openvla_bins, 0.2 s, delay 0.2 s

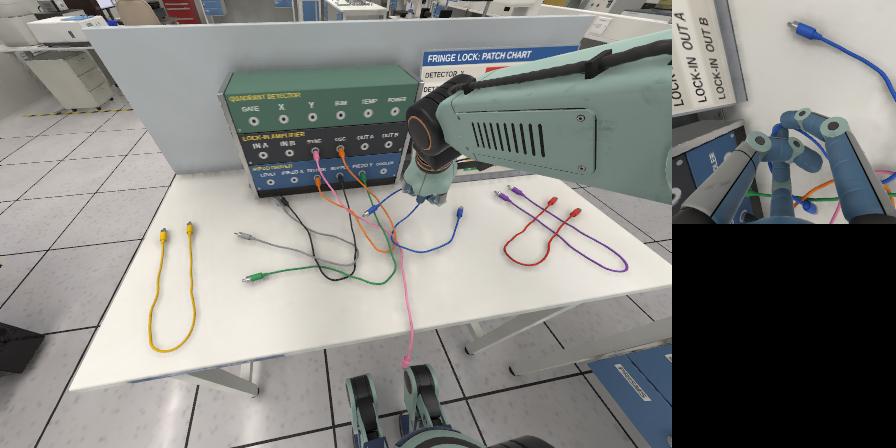R 208 -70 524, 27 27 92, -48 87 -12, 13, tips 0 29 108, 8 0 143, -7 0 142. Base. Head -9 49. Camera 1276, 0 -66 -75

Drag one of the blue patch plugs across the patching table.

127 129 113 127 150 153 0 128 128 128 128 128 128 128 128 128 128 128 128 128 128
